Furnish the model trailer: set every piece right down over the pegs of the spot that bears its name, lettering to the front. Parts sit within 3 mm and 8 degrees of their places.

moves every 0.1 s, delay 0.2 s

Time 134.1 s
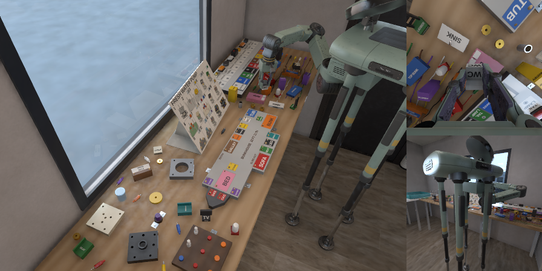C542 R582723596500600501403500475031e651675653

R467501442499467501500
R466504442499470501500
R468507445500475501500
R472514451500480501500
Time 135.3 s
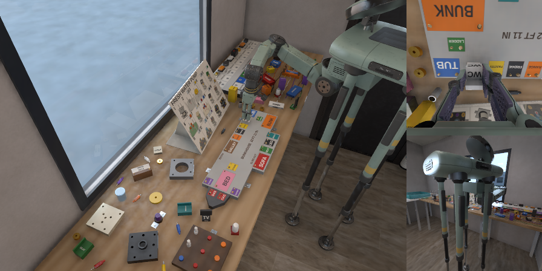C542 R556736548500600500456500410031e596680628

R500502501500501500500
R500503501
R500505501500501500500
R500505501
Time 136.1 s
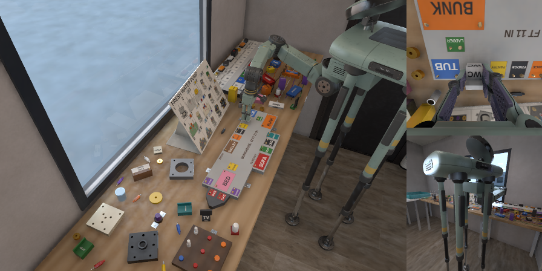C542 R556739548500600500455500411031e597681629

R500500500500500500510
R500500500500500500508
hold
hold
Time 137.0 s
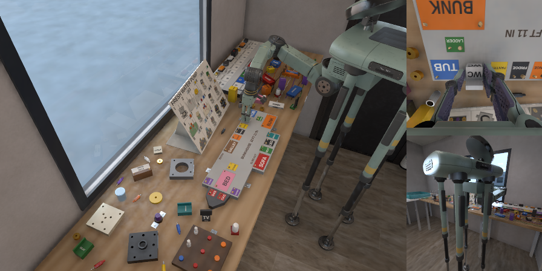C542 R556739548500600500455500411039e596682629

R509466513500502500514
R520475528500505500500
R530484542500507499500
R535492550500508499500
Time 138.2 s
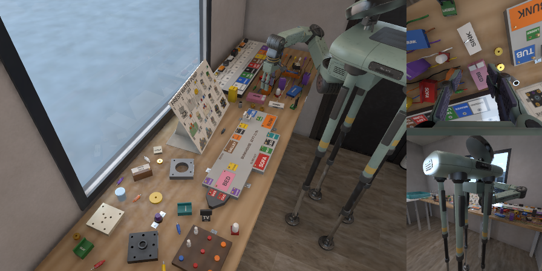C542 R590721597500600499427499432053e654678654

R537501552501515500500e569495479
R537501552501515500500e561500477
R538501553500515499500e555501475
R537501553500515499500e548495472
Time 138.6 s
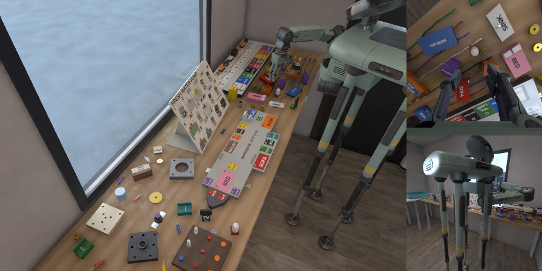C542 R606722620499600500413499451053e687677649

R537501553501515499500e538499475
R538500554501515500500e532507479
R537501553501514500500e526497478
R537502553501513499500e520489479
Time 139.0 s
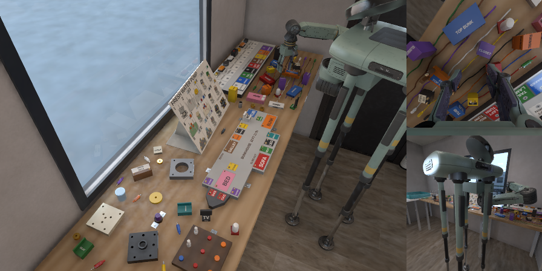C542 R622722643500600499404500471053e709677638

R538501553501512499500e515494484
R537502553501511500500e510503491
R537505554501511500500
R535510551501509499500
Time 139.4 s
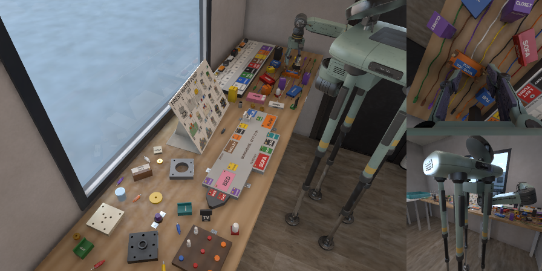C542 R638722666500600499400500490053e718676629

R530515545501507499500
R520520530
R509520515501502500500
R502513506
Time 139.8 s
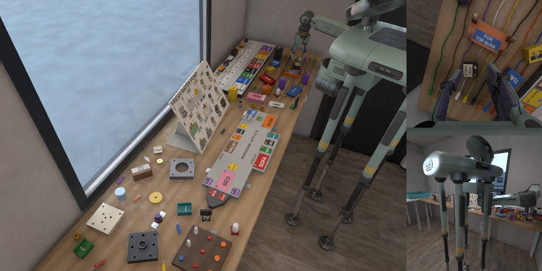C542 R652727686500600499400500503053e721680629

R499505502
hold
hold
hold
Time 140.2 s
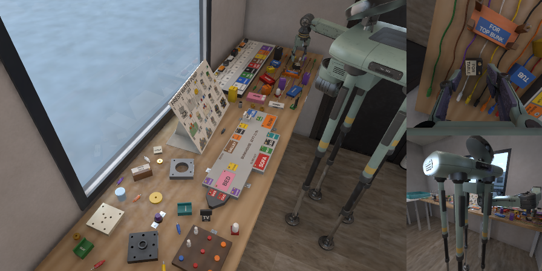C542 R654732689500600500400500504053e721683629

hold
R500513499
R501525499
R501529499
R501524499
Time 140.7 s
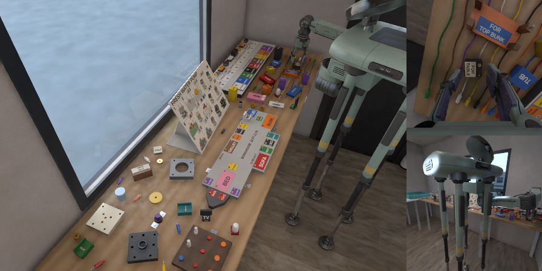C542 R653735688500600500400500504053e721684629

R500514500
hold
R500500500
R501500500500500500482
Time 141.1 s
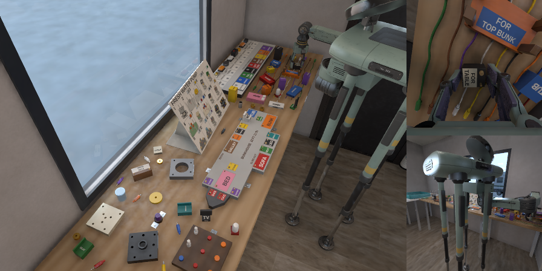C542 R654744688500600500400500504053e722689629

hold
R500500500
hold
hold
hold
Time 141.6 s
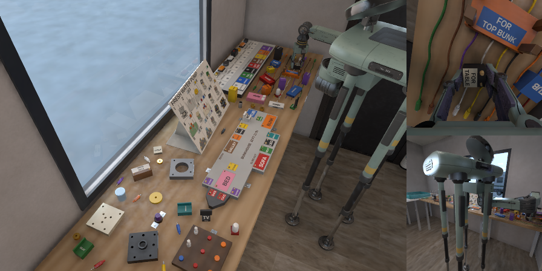C542 R654744688500600500400500504044e722689629

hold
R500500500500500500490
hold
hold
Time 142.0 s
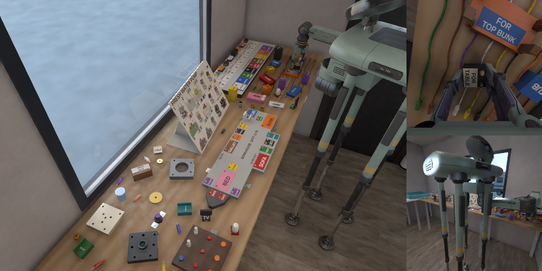C542 R654744688500600500400500504043e722689629

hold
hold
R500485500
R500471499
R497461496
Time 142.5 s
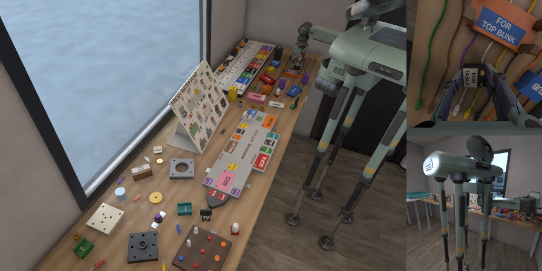C542 R654743688500600500400500504043e722689629

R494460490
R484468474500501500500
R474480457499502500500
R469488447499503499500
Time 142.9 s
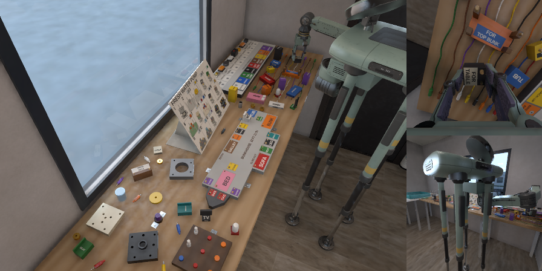C542 R652727685500600501400500504044e721682628

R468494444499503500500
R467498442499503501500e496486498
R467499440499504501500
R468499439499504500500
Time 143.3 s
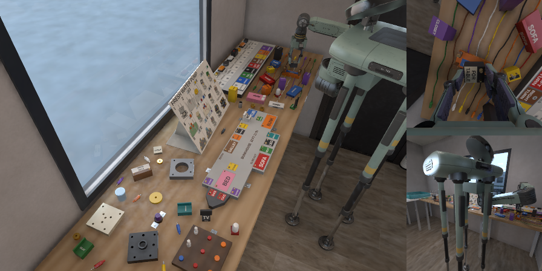C542 R639722662500600501400500508043e721676626

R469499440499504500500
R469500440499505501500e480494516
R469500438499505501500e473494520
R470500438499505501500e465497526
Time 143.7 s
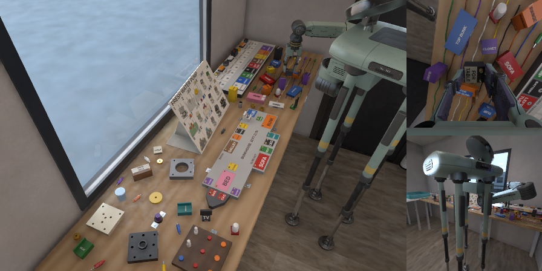C542 R626722636501600501401501514043e716668628

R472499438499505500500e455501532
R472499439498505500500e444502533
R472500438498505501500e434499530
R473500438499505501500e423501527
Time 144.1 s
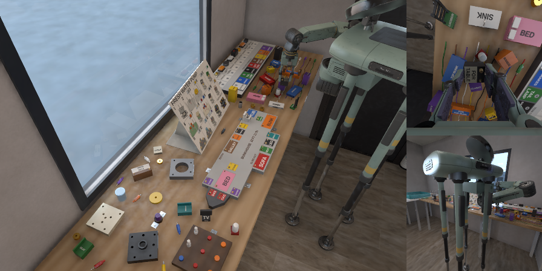C542 R614721609501600501402500522043e701666638

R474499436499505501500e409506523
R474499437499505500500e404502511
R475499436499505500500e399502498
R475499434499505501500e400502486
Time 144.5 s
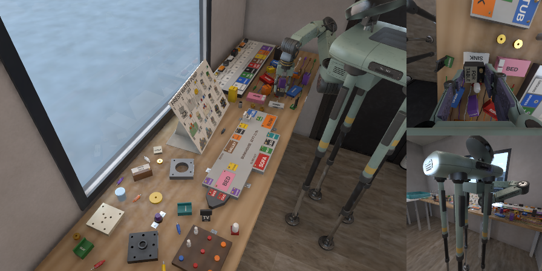C542 R603721582500600501404500529043e668666649

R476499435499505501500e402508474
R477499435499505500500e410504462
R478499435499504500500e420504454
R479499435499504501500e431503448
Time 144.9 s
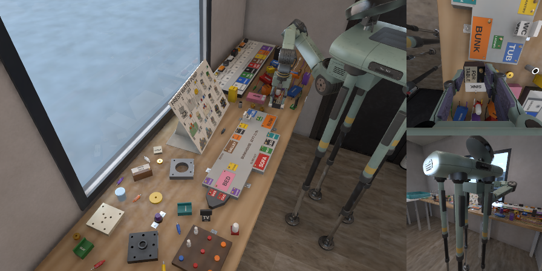C542 R593721555500600501407500536043e625666642

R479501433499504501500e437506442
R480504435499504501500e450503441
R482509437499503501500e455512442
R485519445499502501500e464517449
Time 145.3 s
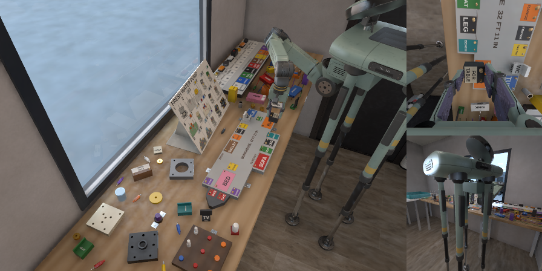C542 R584721527501600501409500541043e594667619

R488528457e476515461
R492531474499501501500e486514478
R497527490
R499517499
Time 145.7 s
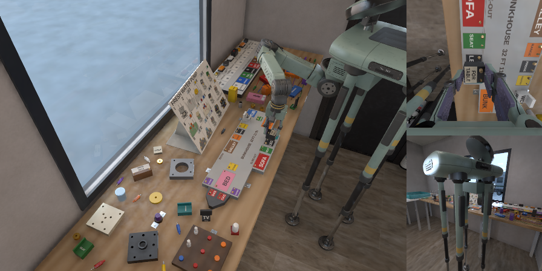C542 R579729505501600501410500544043e579672596

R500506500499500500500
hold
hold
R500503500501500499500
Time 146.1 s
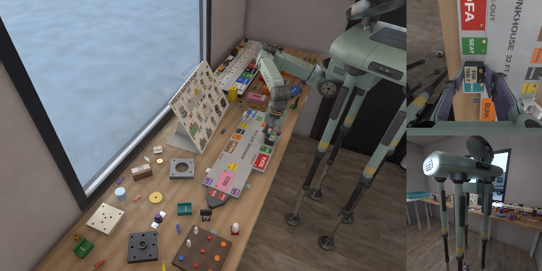C542 R579734504500600500410499544043e577675595

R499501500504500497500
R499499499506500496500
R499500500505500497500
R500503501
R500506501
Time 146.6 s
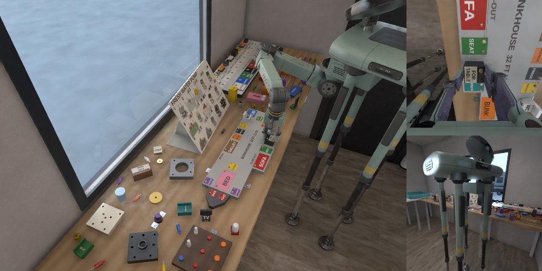C542 R578734504503600505410500544043e576674591

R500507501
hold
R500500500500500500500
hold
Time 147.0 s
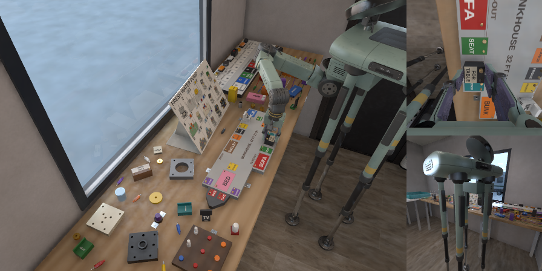C542 R578735504503600507410500544043e576674590

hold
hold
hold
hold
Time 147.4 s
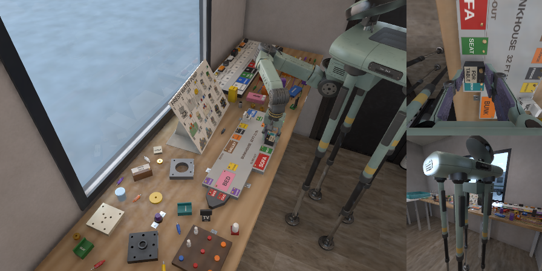C542 R578735504503600507410500544043e576674590

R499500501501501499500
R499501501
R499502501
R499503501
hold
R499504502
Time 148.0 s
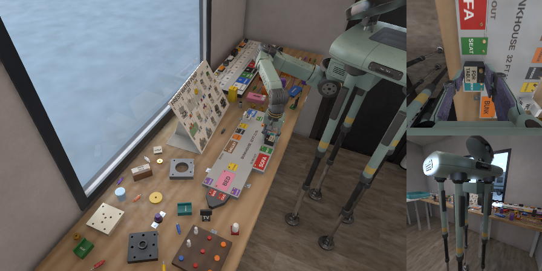C542 R578735504504600507411500545043e576674590

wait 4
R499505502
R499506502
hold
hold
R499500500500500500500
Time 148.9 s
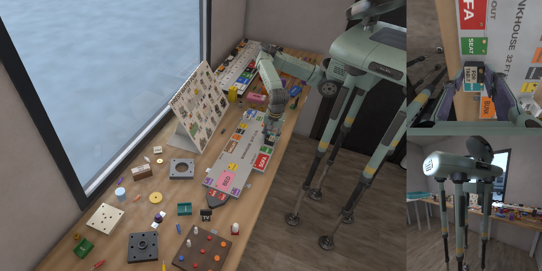C542 R578735504503600507411500545043e576674590

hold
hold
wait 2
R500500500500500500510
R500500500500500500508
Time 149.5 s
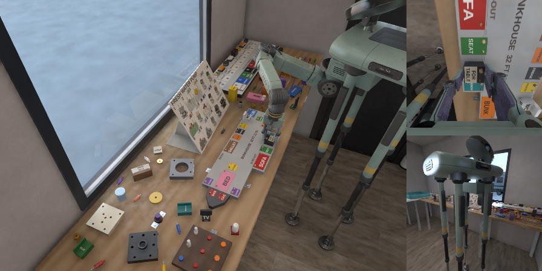C542 R578735504503600507411500545043e576674590

hold
hold
hold
hold
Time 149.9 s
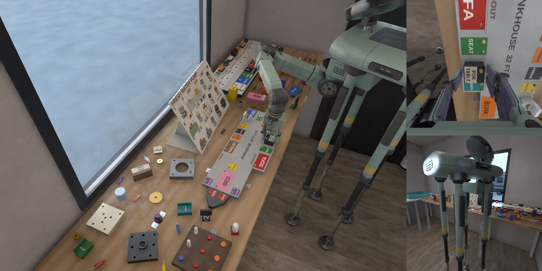C542 R578735504503600507411500545051e576674590

R500490502
R500479506501501500506
R504475520501503500500
R509479537500506500500
R512486552500509500500
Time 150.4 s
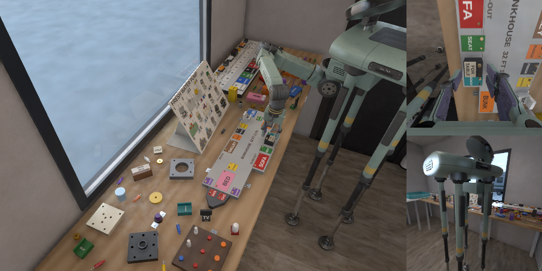C542 R578729506503600507411500546051e577672591

R514492562500511499500
R515497566500513499500
R516499566500515499500e546510561
R516500565501517499500e551512556
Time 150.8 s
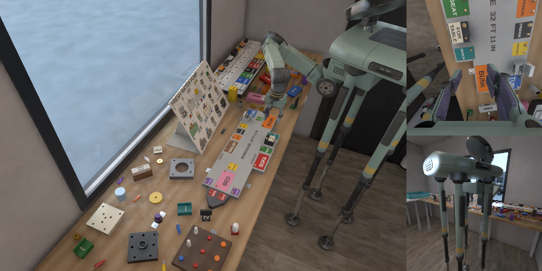C542 R583723529504600506418500558054e587669611

R516501565501517499500e558514553
R516501566500518500500
R516501565500519500500e580503541
R515501565500520500500e584501531
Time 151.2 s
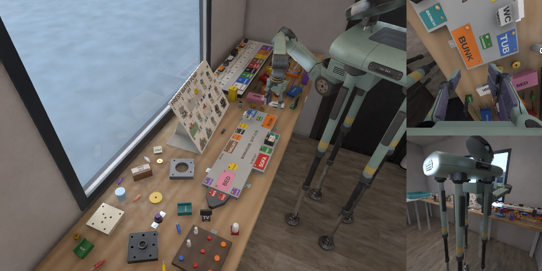C542 R590723557505600504435500576057e610674637

R515501565500521501500e587500520
R515501565500521501500e585500510
R516501566501521501500e581502502
R515500565501521501500e575496493
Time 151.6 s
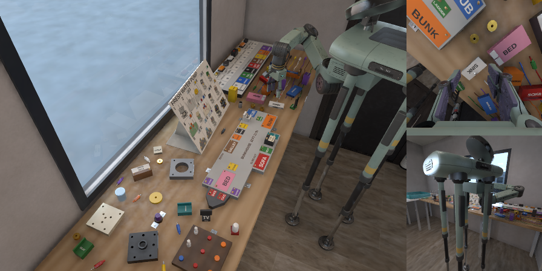C542 R596724585505600501461501592057e646676652

R515501566501521501500e567499489
R515500565501521501500e555506489
R515501565500521501500e547496483
R515501566501520501500e540491482
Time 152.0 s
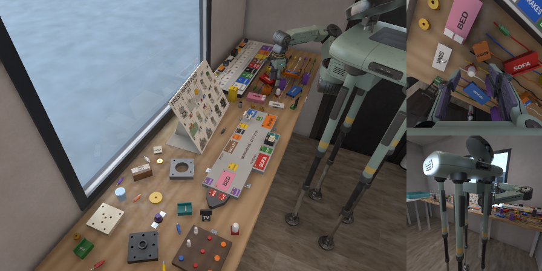C542 R602724613503600500491501600057e679677651

R515500567502520501500
R514500566501519501500
R514501565501518501500
R514501565502518501500
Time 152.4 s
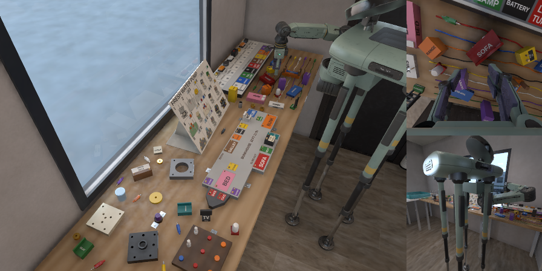C542 R608724642502600499522501598057e696676645

R515501567501517500500
R514503565501515500500
R514505566501514500500
R513509561501511500500
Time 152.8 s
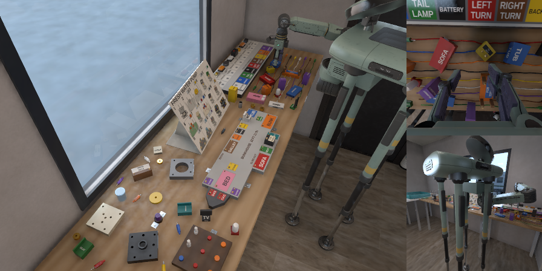C542 R615724670501600498546501589057e699678644

R512514555501509500500
R508520538502506499500
R503521519
R499514507501501500500
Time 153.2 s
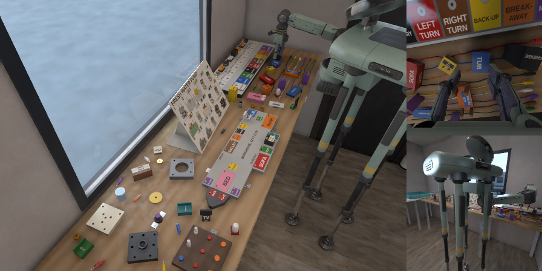C542 R620729695500600498560501580057e695681646

R499506502
R499501500
hold
R500502500
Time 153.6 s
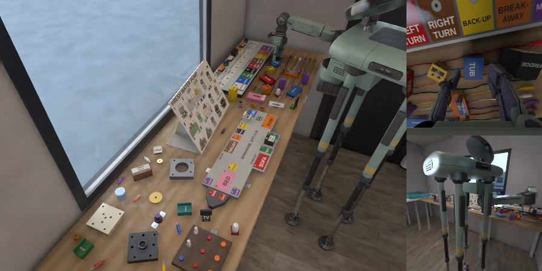C542 R621733698501600499561500579057e694683648

R500511499
R501521498
R500524498
R500520499
R500512500
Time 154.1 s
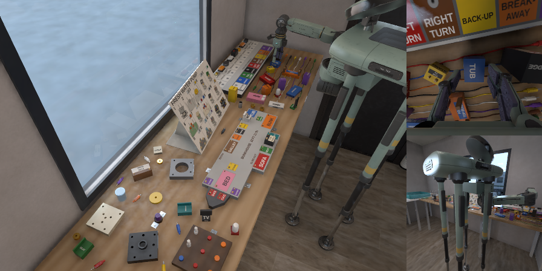C542 R621738697501600499561500579057e695686648

hold
R500500500
R500500500500500500482
hold
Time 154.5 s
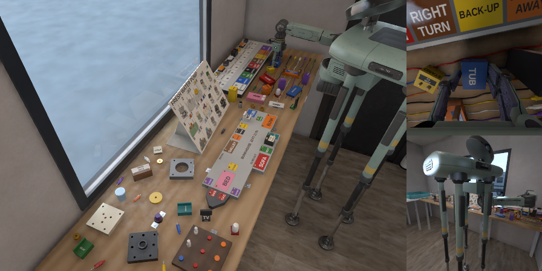C542 R621744697500600499561500579057e696688648

hold
hold
hold
hold
